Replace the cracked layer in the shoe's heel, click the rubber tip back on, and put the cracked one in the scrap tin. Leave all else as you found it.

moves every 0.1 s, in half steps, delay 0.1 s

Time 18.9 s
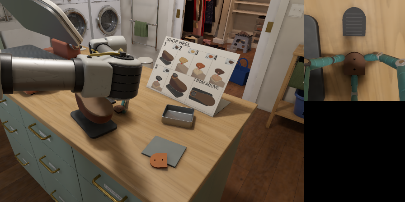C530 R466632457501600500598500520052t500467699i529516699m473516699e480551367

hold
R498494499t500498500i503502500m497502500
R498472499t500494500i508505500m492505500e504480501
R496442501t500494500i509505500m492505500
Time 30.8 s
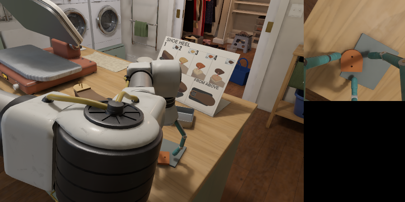C530 R512627382501600502551498586069t500459699i536521700m465521700e488539293

hold
hold
R497498501
hold
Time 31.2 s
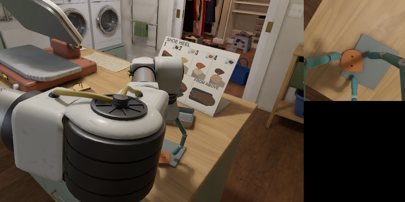C530 R512626382500600500551500586069t500459699i536521700m465521700e488539294

R496500499500502500500
R496506494500506500500
R493514489500508500500
R493520489501508498500
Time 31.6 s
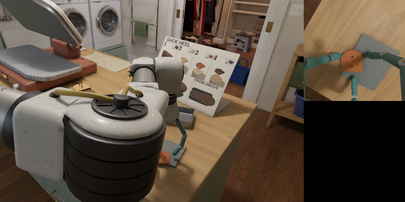C530 R512627381500600500553500585069t500459699i536521700m465521700e488539294

R496520494501506498500
R497514497
R496508499500502500500
hold
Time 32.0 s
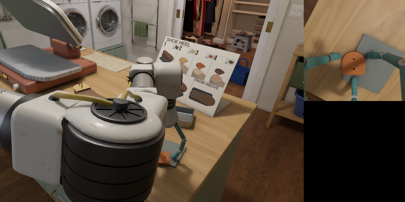C530 R512630381500600500555500583069t500459699i536521700m465521700e488540293

Rt500503500i498498500m503498500
Rt500508500i493496500m508495500
Rt500512500i490494500m511494500
Rt500505500i495497500m504497500
Rt500505499i493496498m507496498
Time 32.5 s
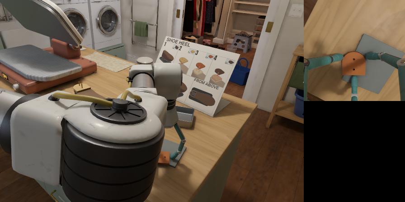C530 R512630381500600500556500583054t500468700i530517700m471517700e488540293

Rt500510497i486492496m514491496
Rt500517496i478487494m522487494
Rt500516496m521488494
R498496499
R498482499
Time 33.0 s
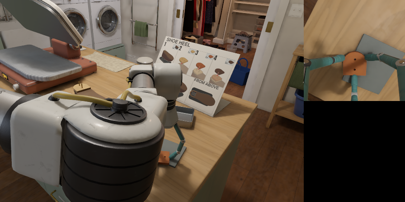C530 R512630381500600500556500583051t500469699i529517699m473516699e488540293

R498470499
R497468501
hold
hold
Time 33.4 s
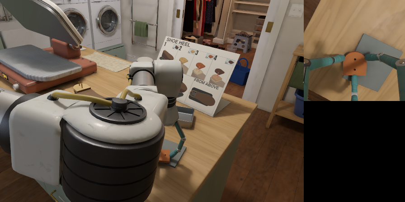C530 R512627381500600500556500583051t500469699i529517699m473516699e488539293

hold
hold
R496496499
R496492501
R492470504
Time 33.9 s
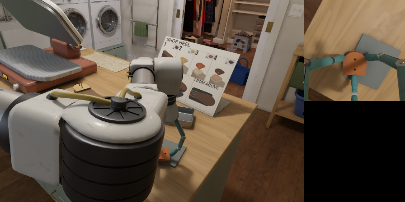C530 R512626381500600500556500583051t500469699i529517699m473516699e488539293

R484442509
R464414526500504500500
R441400544500510500500
R420400562500518500500
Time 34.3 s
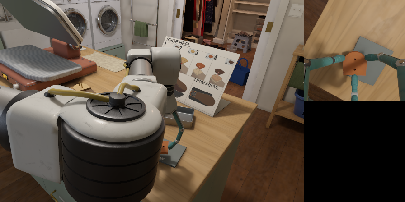C530 R508616384500600500557500582051t500469699i529517699m473516699e488537294

R406410574500526500500e516482560
R397422581500530500500i480486494e517482569
R389432585499534502500e517480582
R387442587499534502500e515484587
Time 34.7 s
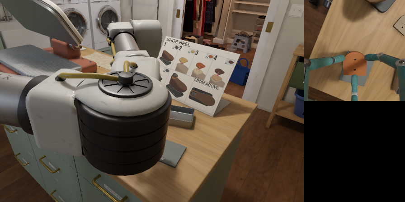C530 R493603396500600500569499573051t500469699i529516699m473516699e491534305

R384448590499534502500e512488597
R383454592500536500500
R381460591500536500500
R380466593500536500500
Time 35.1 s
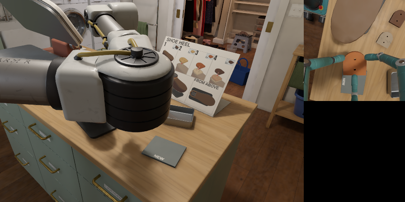C530 R475595411500600500581500558051t500469699i529516699m473516699e493532322

R378470592500534500500
R378474594500534500500e484486623
R378476594502534501500e478484621
R378480594502536501500
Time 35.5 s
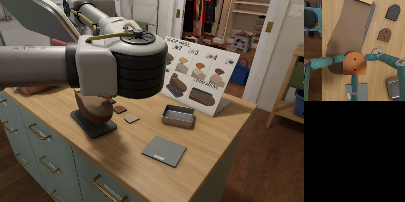C530 R457591426500600500591500542051t500469699i529516699m473516699e491530342

R378486592502536501500
R378490594500532500500
R381496591500528500500
R397504580
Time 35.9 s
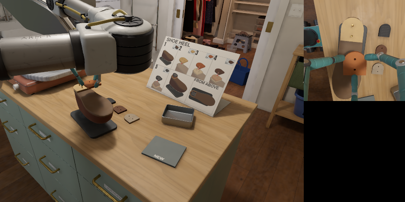C530 R438590440500600499597500525051t500469699i529516699m473516699e484529363

R418510561502510501500
R447510537
hold
Ri479488494m519487494
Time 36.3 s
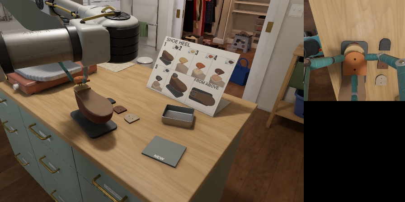C530 R428592448500600499598500520051t500469699i529516699m473516699e478530373

hold
hold
R498504499
R498508499
